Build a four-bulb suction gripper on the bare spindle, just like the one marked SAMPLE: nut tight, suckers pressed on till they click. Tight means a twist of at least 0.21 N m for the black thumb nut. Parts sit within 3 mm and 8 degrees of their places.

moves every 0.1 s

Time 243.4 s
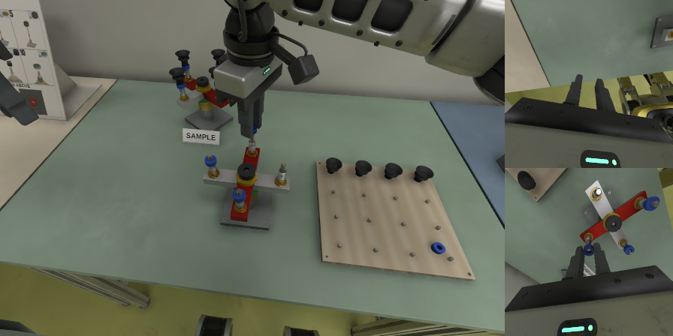C551 R501570327500600500448500415019e567524300 L423551314500600500587500451025e376524267

R500501500
R500502500
R500503500
R500505500
R501508500
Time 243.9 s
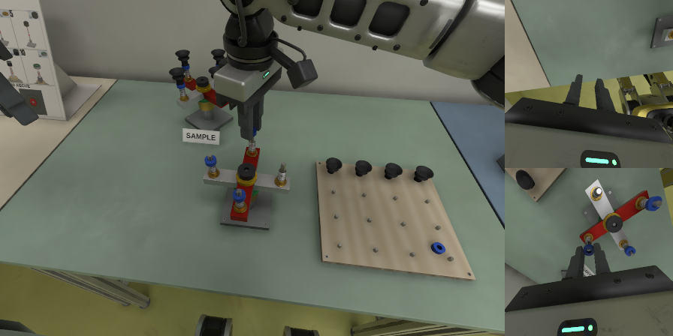C551 R501572327500600500448500415019e567525300 L423551314500600500587500451025e376524267

R501511500
R499513500
R499510500
R500506500
hold
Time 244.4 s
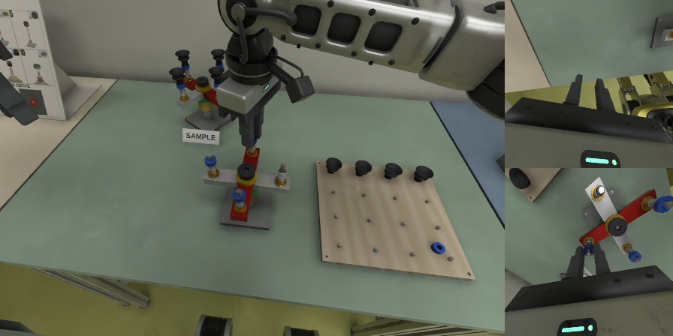C551 R501576327500600500448500415019e568527300 L423551314500600500587500451025e376524267

hold
R500501500500500500515
R500501500500500500510
hold
hold
R500497500
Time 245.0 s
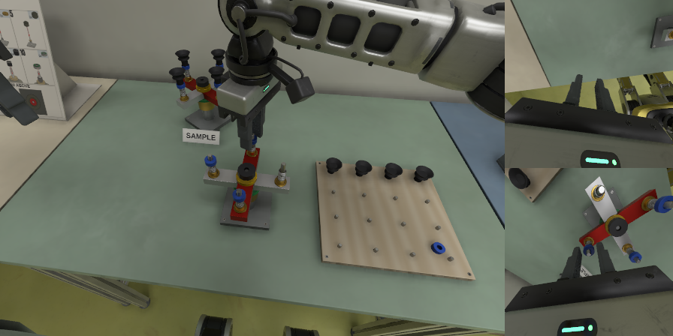C551 R501576327500600500448500415029e568527300 L423551314500600500587500451025e376524267

R502486499
R507476497
R522481490
R538493482
R547503479
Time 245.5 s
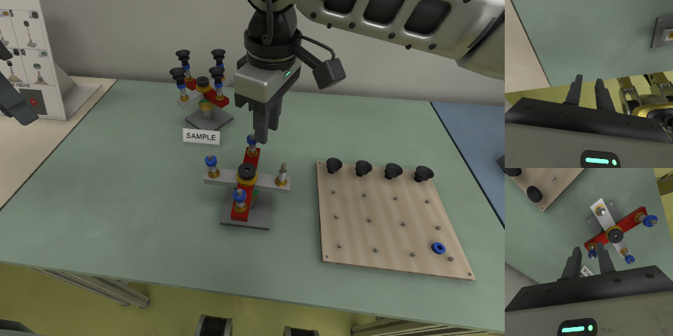C551 R508569324500600500448500415029e577524297 L423551314500600500587500451025e376524267

R548508478
R547512478
R547514479
R547515479
R546516479
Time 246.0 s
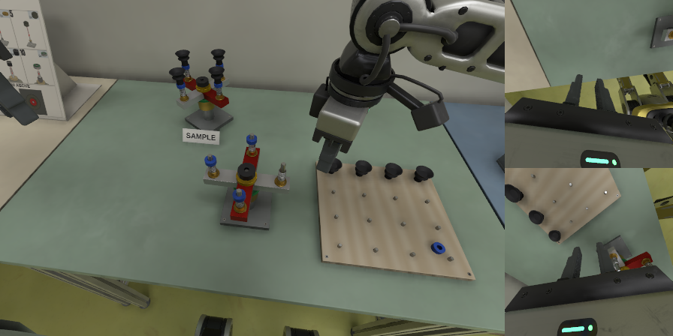C551 R535575312500600501448500415029e602529285 L423551314500600500587500451025e376524267

R545516479
R545517479
R546517479
R546517479
R545518480
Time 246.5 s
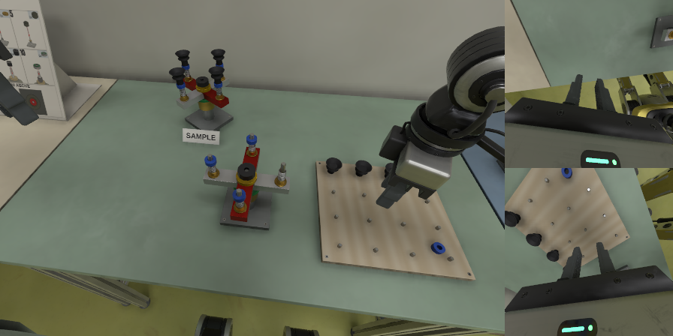C551 R557583301500600500448500415029e621533262 L423551314500600500587500451025e376524267

R544519479
R544519479
R544519480
R539518483
R532516486
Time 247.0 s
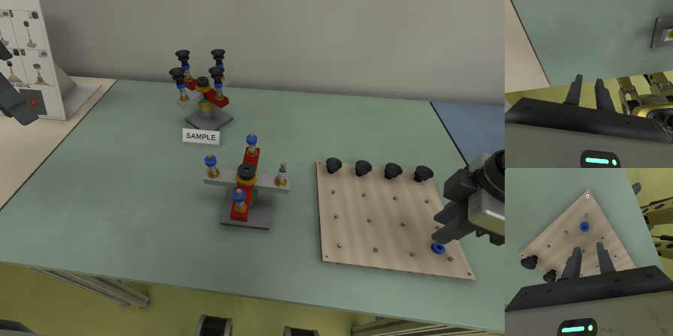C551 R582594289500600500448500415029e630533235 L423551314500600500587500451025e376524267

R518510492
R506504497
hold
hold
R500509500
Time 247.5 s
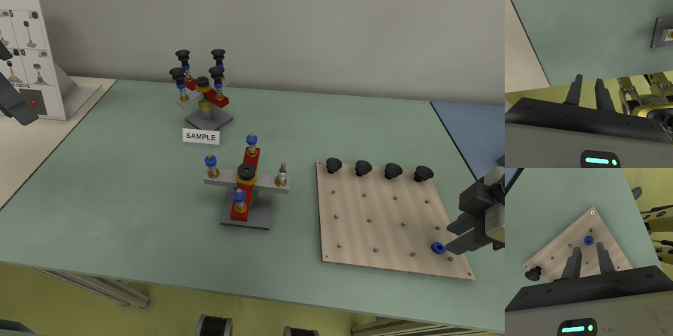C551 R587597287500600500448500415029e630532230 L423551314500600500587500451025e376524267

R500518500
R500523500
R500522500
R500515500
R500507500
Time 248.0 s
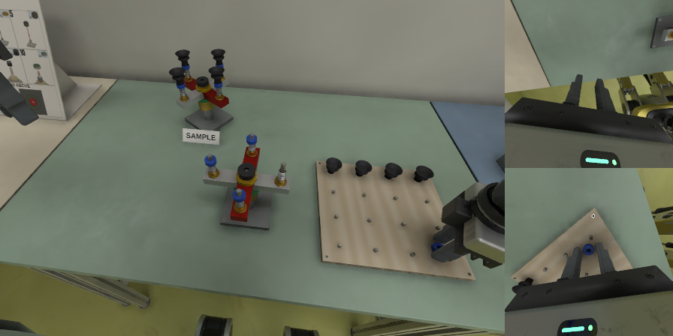C551 R587607287500600500448500415029e630534232 L423551314500600500587500451025e376524267

hold
hold
R500500500500500500471
hold
hold
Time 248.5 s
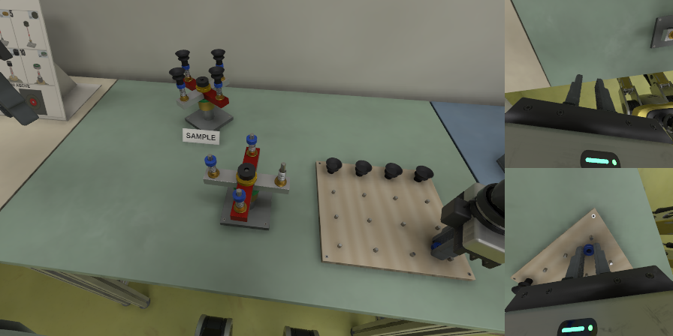C551 R587607287500600500448500415018e630534232 L423551314500600500587500451025e376524267

hold
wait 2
R495487502
R487473504
R473468508e497495524
R461470512e493499539
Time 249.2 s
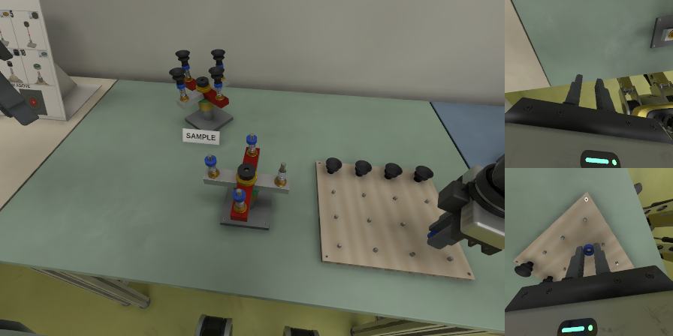C551 R581599289500600500448500415018e630533237 L423551314500600500587500451025e376524267

R455472514e488499549
R453474514e483500552
R452474514e477498554
R452475514e472496553
R452476515e469494550
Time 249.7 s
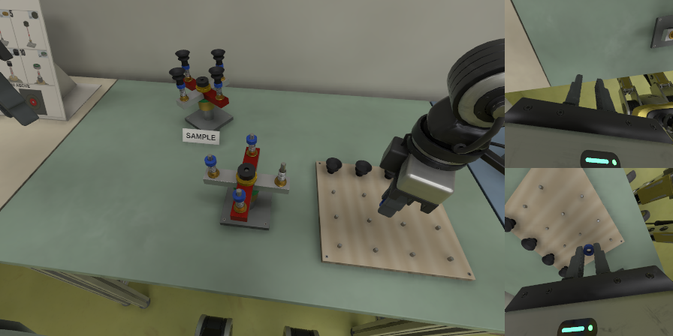C551 R554583298500600500448500415018e620532264 L423551314500600500587500451025e376524267

R451476515e464491548
R451477515e462488544
R451478515
R450479515
R450482515
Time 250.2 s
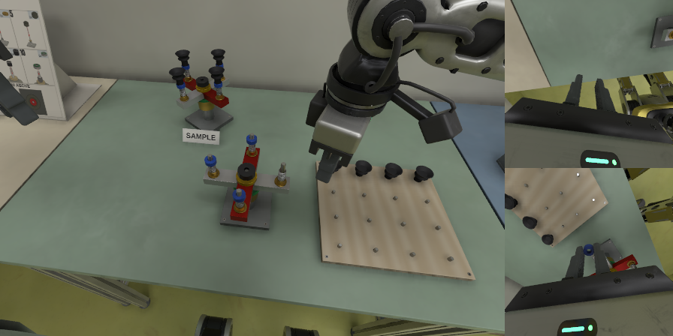C551 R527571306500600500448500415018e599526287 L423551314500600500587500451025e376524267

R454488514
R461495511
R477501507
R492505503
hold
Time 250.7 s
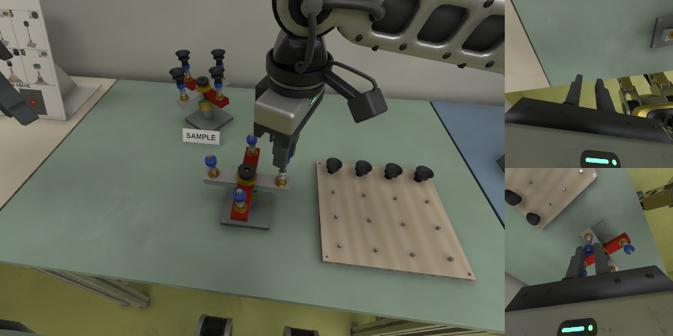C551 R514570310500600500448500415018e584525295 L423551314500600500587500451025e376524267

hold
hold
R500502500
R500503500
R500506500
R500508500
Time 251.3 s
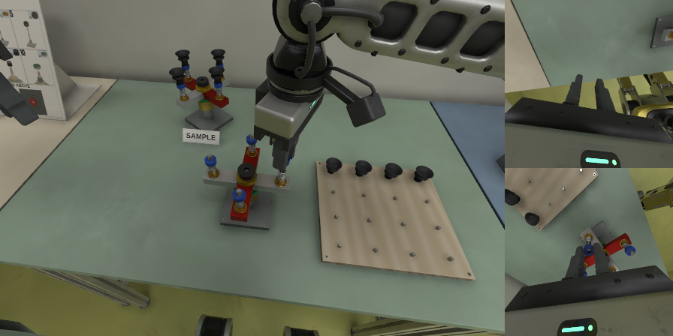C551 R514571310500600500448500415018e584525295 L423551314500600500587500451025e376524267

R500511500
R499513500
R499510500
R499506500
hold
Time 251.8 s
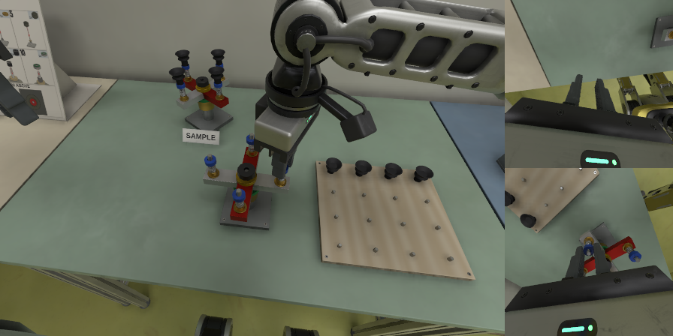C551 R514576310500600500448500415018e584528295 L423551314500600500587500451025e376524267

hold
R499501500500500500515
R499501500500500500510
hold
hold
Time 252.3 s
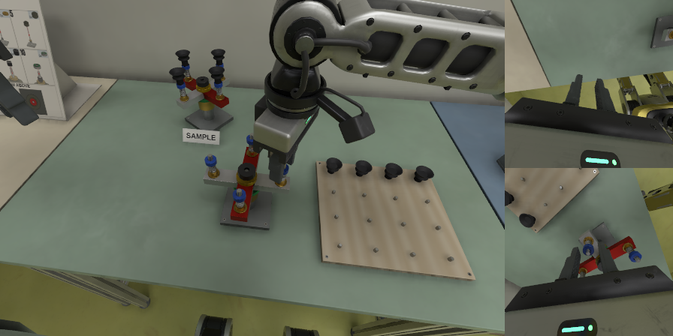C551 R514576310500600500448500415033e584528295 L423551314500600500587500451025e376524267

hold
hold
R501497500
R502485501
R505475504
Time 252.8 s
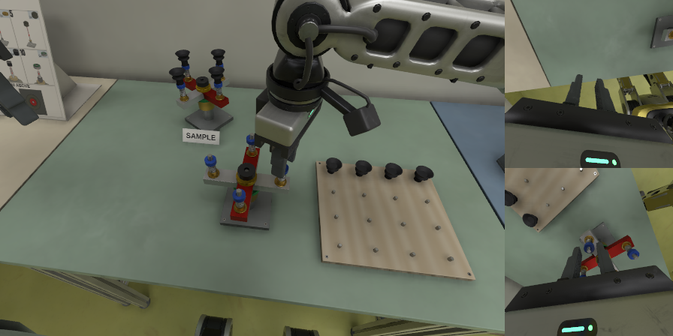C551 R514572310500600500448500415028e584527295 L423551314500600500587500451025e376524267

R518481513
R532494523500500500517
R539509528
R540519528
R538526526
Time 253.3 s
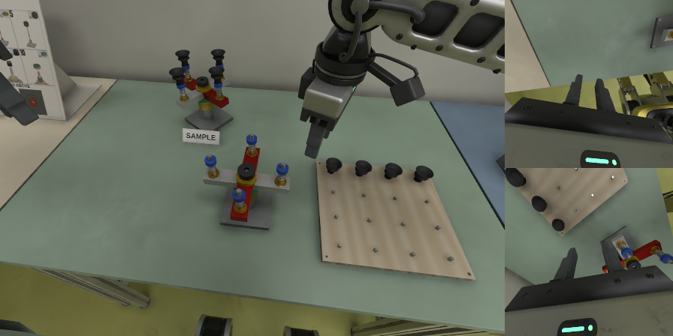C551 R532574322500600500448500415045e594527290 L423551314500600500587500451025e376524267

R536529526
R533534524
R529536521
R522537515
R514534510
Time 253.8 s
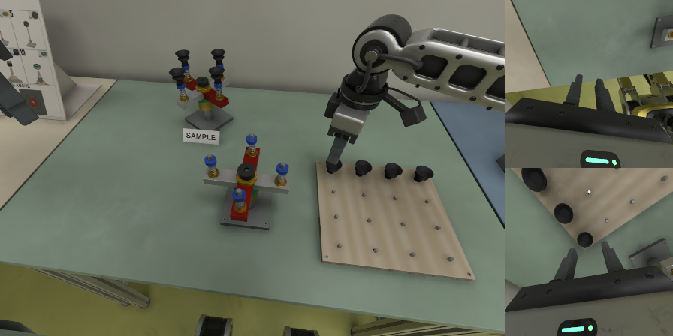C551 R547593333500600500448500415045e601535285 L423551314500600500587500451025e376524267

R506523505
R502510502
R500502500
hold
hold
R499509500
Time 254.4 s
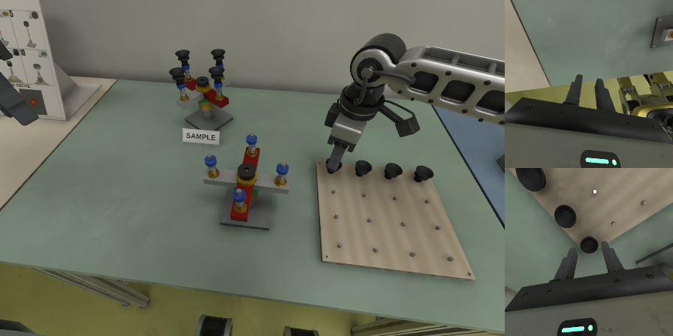C551 R548597334500600500448500415045e601538285 L423551314500600500587500451025e376524267

R499517499
R500521499
R500519500
R500514500
R500507500
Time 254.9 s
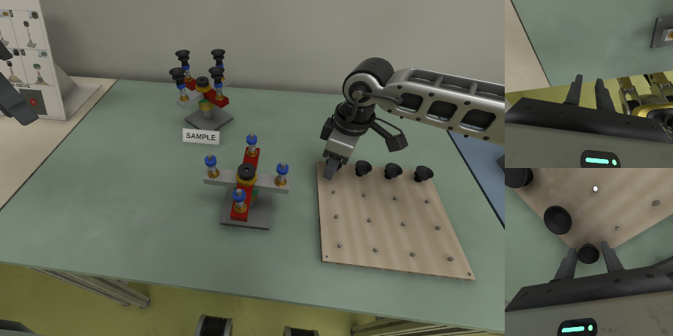C551 R548606333500600500448500415045e600542285 L423551314500600500587500451025e376524267

R500502500
hold
R500500500500500500460
R500500500500500500460
R500500500500500500490
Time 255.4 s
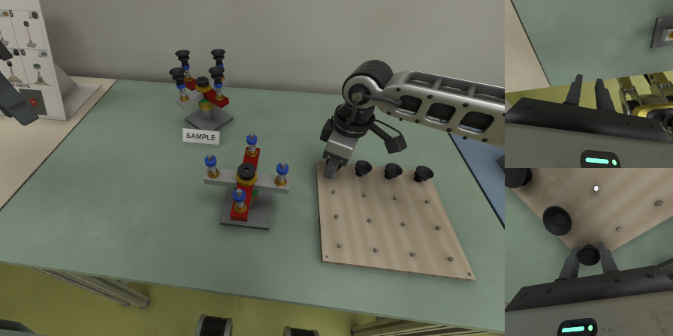C551 R548607333500600500448500415034e600543285 L423551314500600500587500451025e376524267

R500500500500500500490
R500500500500500500490
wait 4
R500493500
R499485500
R495476498
R490471497
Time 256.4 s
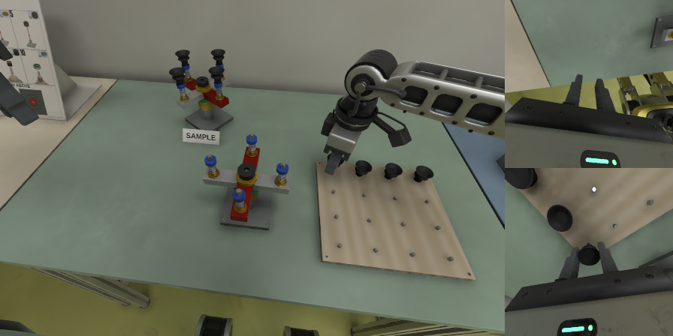C551 R547601333500600500448500415034e600540285 L423551314500600500587500451025e376524267

R479467494
R469465491
R463465489e481482514
R462466488
R460468488
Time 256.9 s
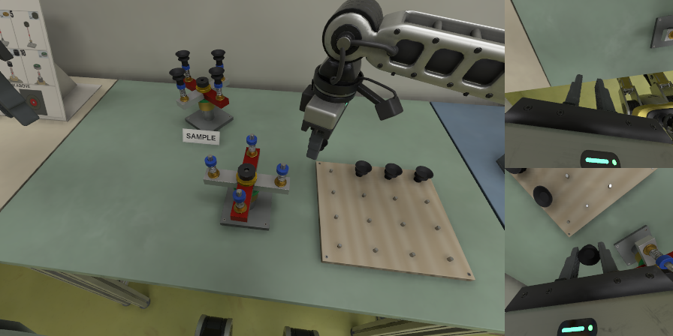C551 R531583329500600500448501415034e593532291 L423551314500600500587500451025e376524267

R459471488
R457474487
R456476487
R455479486
R453482486
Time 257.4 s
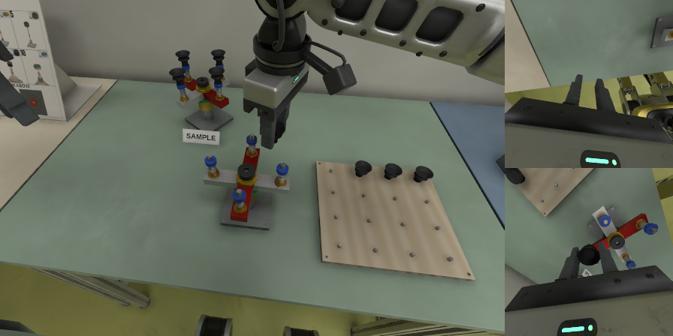C551 R508569322500600500448500415034e575525298 L423551314500600500587500451025e376524267

R452486485
R453492486
R458502487
R466510490
R481511494
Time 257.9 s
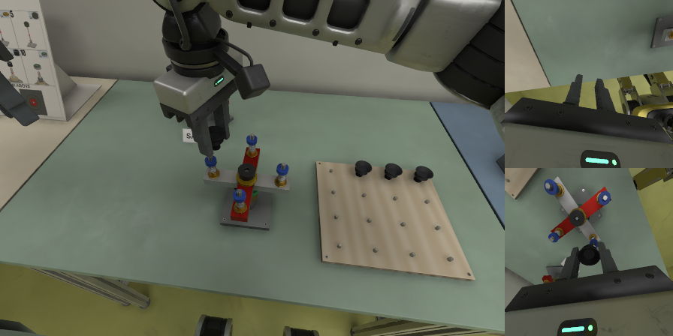C551 R485567315501600500448500415034e555522300 L423551314500600500587500451025e376524267

R493509498
hold
hold
hold
R501500501502500499500
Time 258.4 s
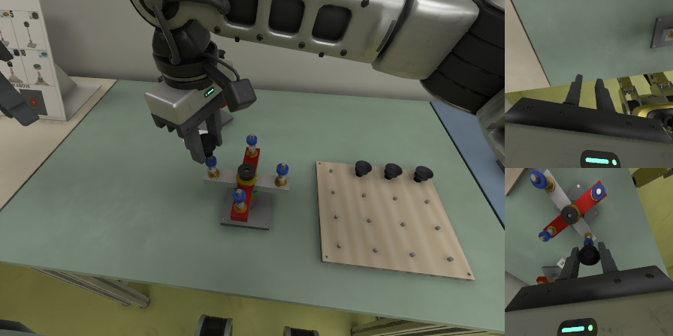C551 R483570315500600500448501415034e553524300 L423551314500600500587500451025e376524267

R502500501503500498500
R501502500
R500503500501500500500
R500505500
R501506500
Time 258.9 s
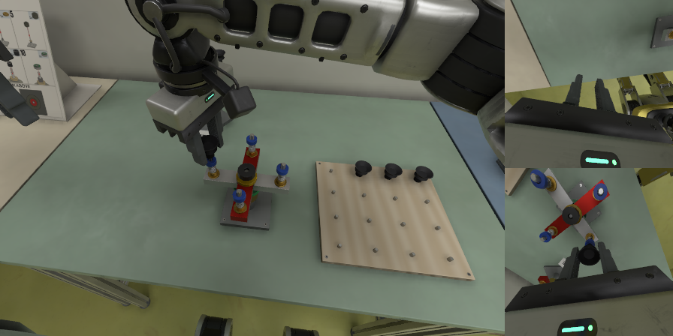C551 R484571315502600503448504415034e554524300 L423551314500600500587500451025e376524267

R500506500
R500506500
R500506500
R500505500
R500504500
hold
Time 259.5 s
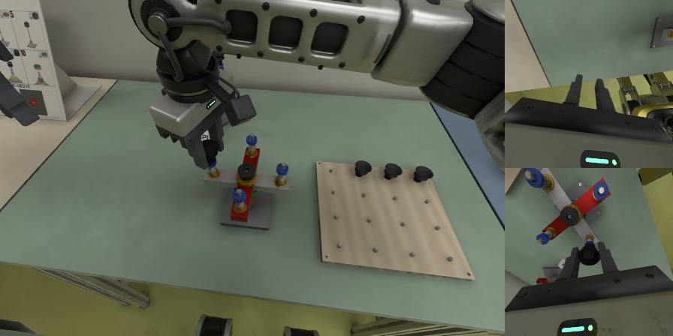C551 R484573315501600503448504415034e554525301 L423551314500600500587500451025e376524267

R500504500500500499500
hold
hold
R500501500
R500499500
R500498500
hold
hold
R500500500500500500500
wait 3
R500500500500500500515
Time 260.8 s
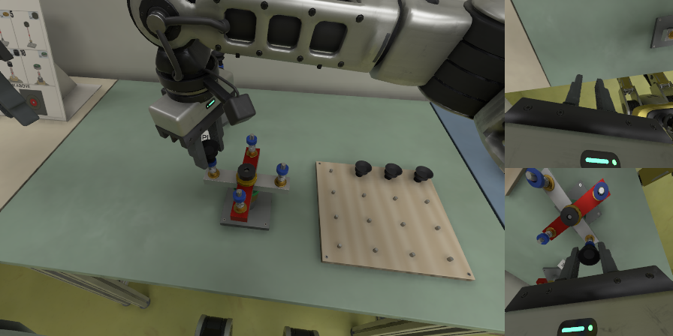C551 R484573315502600503448503415036e553525300 L423551314500600500587500451025e376524267

R500500500500500500511
hold
hold
R500494500
R501479500
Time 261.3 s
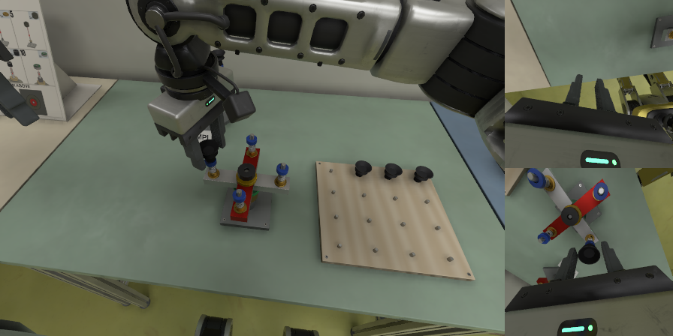C551 R484573315502600503448503415045e553524300 L423551314500600500587500451025e376524267

R508471502
R527478505
R544492509
R551504511
R551512511499500500500
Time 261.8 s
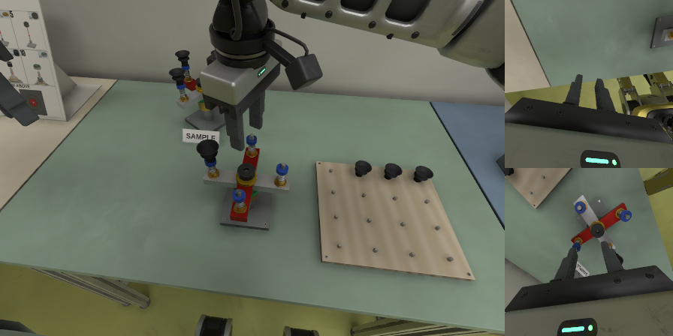C551 R502565319501600503448503415045e568521299 L423551314500600500587500451025e376524267

R551516511499500500500
R551518511
R550520511499500500500
R548521511
R548522511
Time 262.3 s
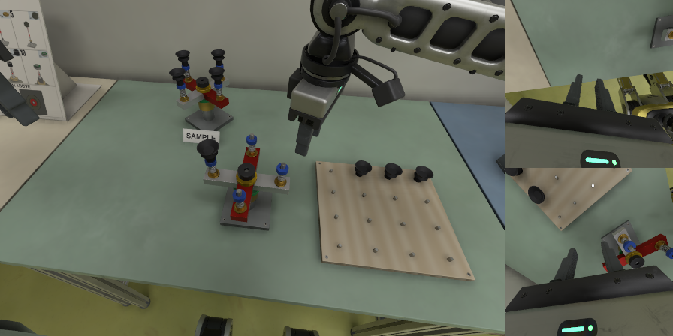C551 R529576324501600502448502415045e591528292 L423551314500600500587500451025e376524267

R548523510499500500500
R548524510
R547525510
R546527510500500500500
R544527509
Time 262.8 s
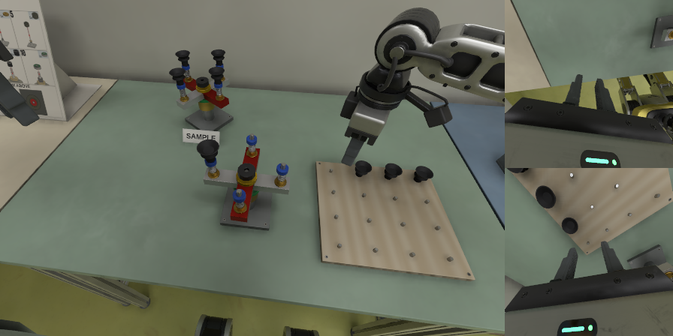C551 R552588329500600501448501415045e606534281 L423551314500600500587500451025e376524267

R538526508499500500500
R528522507
R514514504
R504506501
R500502500
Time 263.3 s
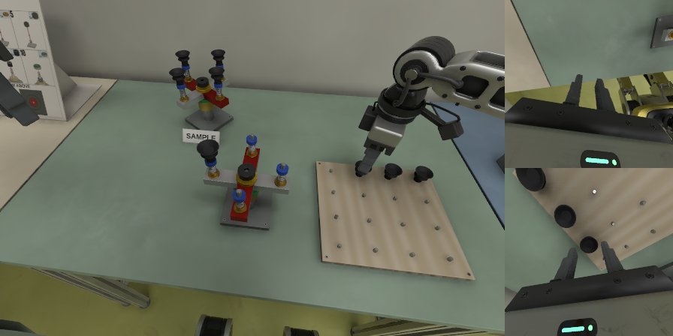C551 R564597331500600500448500415045e610538277 L423551314500600500587500451025e376524267

hold
hold
hold
R500508500
R500516500
R500521499
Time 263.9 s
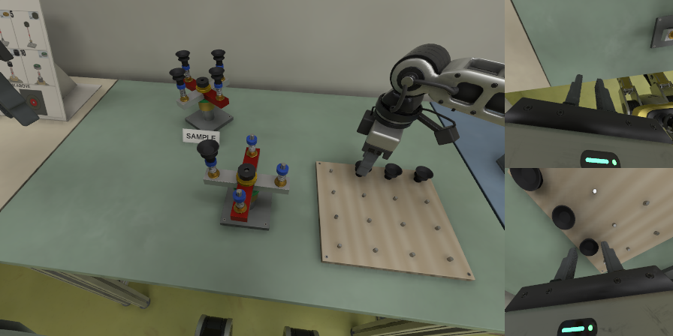C551 R564601331500600500448500415045e610539276 L423551314500600500587500451025e376524267

R500519500
R499513500
R500507500
hold
hold
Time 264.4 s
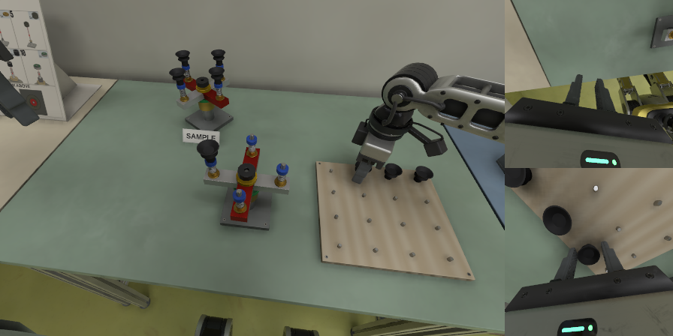C551 R564607331500600500448500415045e609542277 L423551314500600500587500451025e376524267

R500500500500500500460
R500500500500500500460
R500500500500500500460
hold
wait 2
R500493500
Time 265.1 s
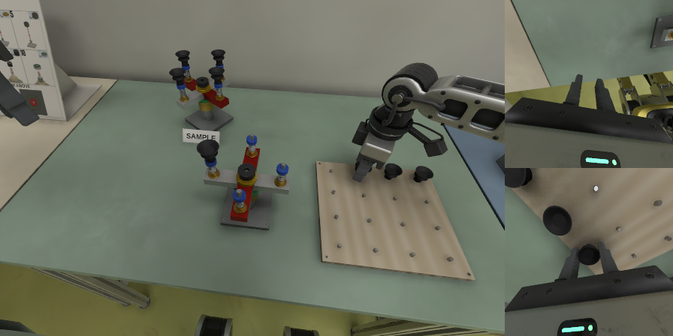C551 R564607331500600500448500415034e609542276 L423551314500600500587500451025e376524267

R499485500
R497473499
R492465495
R481460490
R469461484500500500500
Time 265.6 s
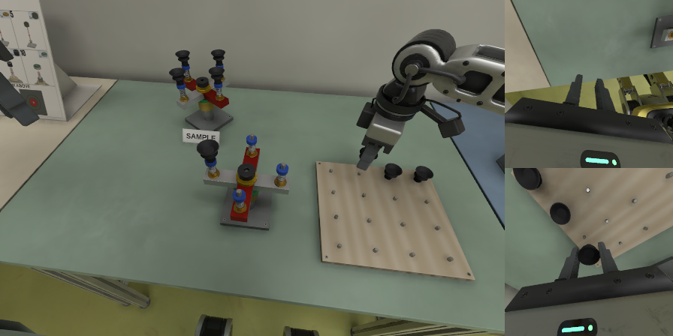C551 R561594330500600500448500415034e610536277 L423551314500600500587500451025e376524267

R461464480
R459467478
R457470477e482484517
R456472477
R454475476
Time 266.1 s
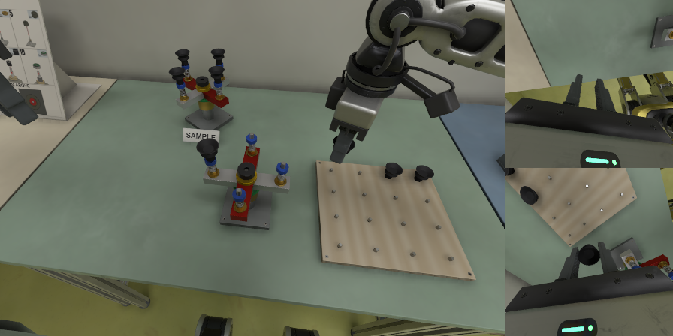C551 R538574318500600500448501415034e601528285 L423551314500600500587500451025e376524267

R453477476
R452480476
R452483475
R451489474
R451495474
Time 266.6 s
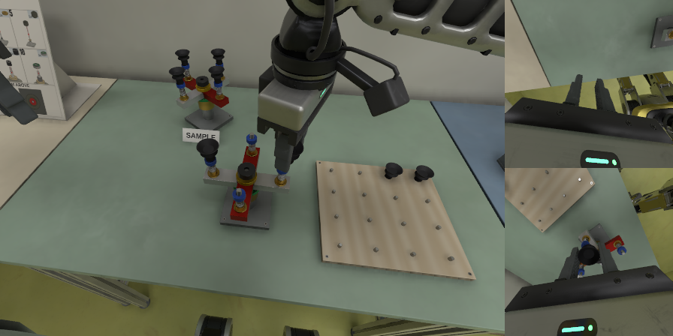C551 R512564305501600500448501415034e582522296 L423551314500600500587500451025e376524267

R455504477
R462512481
R477513489
R492509496
hold
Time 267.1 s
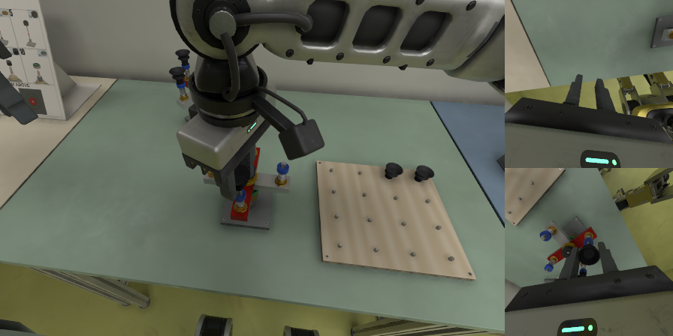C551 R496568297500600500448500415034e568522299 L423551314500600500587500451025e376524267

R501501500
hold
hold
R500502500
R500504500
R500505500
